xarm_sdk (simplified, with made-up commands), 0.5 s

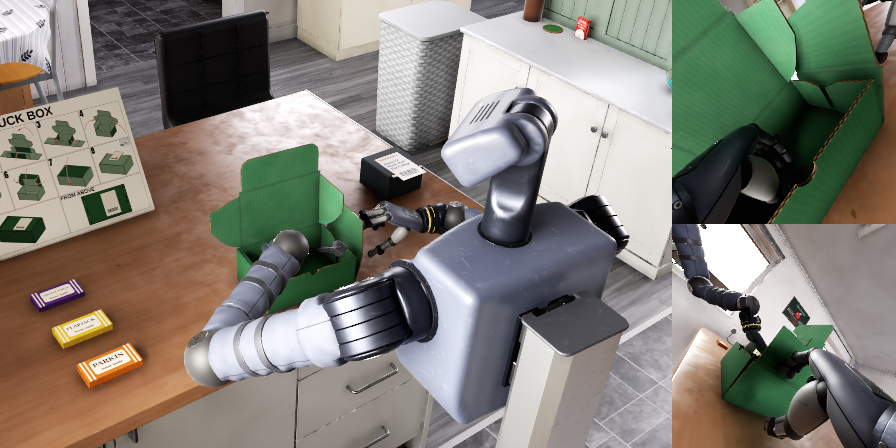R 570 -141 1005, 24 78 -58, 18 55 81, 64, tips 15 7 124, 24 86 125, 7 86 125, -10 40 66, -21 39 60. L 587 45 960, 13 -5 -99, -91 39 -14, 15, tips 15 -32 124, 24 -62 125, 6 -62 125, -10 -40 66, -21 -39 59. Base. Camera -671 803 2129, 67 -47 -57, -54 -84 6
right.set_servo_cartesian([569.6, -141.1, 1005.4, 125.5, -0.1, 162.5])
right.set_gripper_position(569)
right.move_thumb(15.4, 6.8, 124.5)
right.move_index(23.6, 86.0, 124.7)
right.move_middle(6.5, 86.0, 125.0)
right.move_ring(-9.9, 40.3, 65.8)
right.move_little(-21.4, 38.7, 59.6)
left.set_servo_cartesian([586.6, 45.2, 960.1, -171.8, 0.0, -113.0])
left.set_gripper_position(134)
left.move_thumb(14.7, -31.8, 124.4)
left.move_index(23.7, -61.9, 125.1)
left.move_middle(6.2, -62.1, 125.5)
left.move_ring(-9.6, -40.0, 65.6)
left.move_little(-21.4, -38.9, 59.4)
base.move(0.0, 0.0, 0.0)

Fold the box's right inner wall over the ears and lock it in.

right.set_servo_cartesian([573.9, -93.3, 1021.1, 129.1, -0.4, 172.0])
right.set_gripper_position(573)
right.move_thumb(15.2, 6.4, 124.3)
right.move_index(23.9, 87.3, 125.8)
right.move_ring(-9.9, 40.4, 66.0)
right.move_little(-20.9, 38.7, 59.0)
left.set_servo_cartesian([586.3, 45.7, 947.0, -172.1, 0.1, -112.9])
left.set_gripper_position(195)
left.move_thumb(17.0, -25.5, 126.1)
left.move_index(23.8, -62.1, 125.1)
left.move_middle(6.0, -62.3, 125.5)
left.move_ring(-9.6, -40.9, 65.0)
left.move_little(-21.3, -39.1, 59.4)
base.move(0.0, 0.0, -0.1)
